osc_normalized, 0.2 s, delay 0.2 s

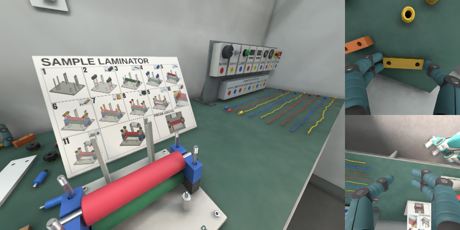R 387 -382 276, 0 0 -100, -71 70 0, 34, tips 0 -26 145, 12 25 147, -12 25 147. L 474 581 16, 1 1 -100, -84 53 -1, 79, tips 0 50 146, 12 -46 146, -12 -46 146. Base. Head 0 26. Camera 200 0 266, 90 0 -44, 0 -100 0

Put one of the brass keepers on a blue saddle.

[0.000, 0.000, 0.000, 0.000, 0.000, 0.000, 0.47, 0.000, 0.000, 0.000, 0.000, 0.000, 0.000, 0.000, 0.000, 0.000, 0.002, -0.002, 0.034, 0.000, 0.000, 0.000, 0.06, 0.000, -0.027, -0.003, 0.000, 0.030, -0.006, 0.000, 0.026, -0.006, 0.000, 0.000, 0.000, 0.000, 0.000]
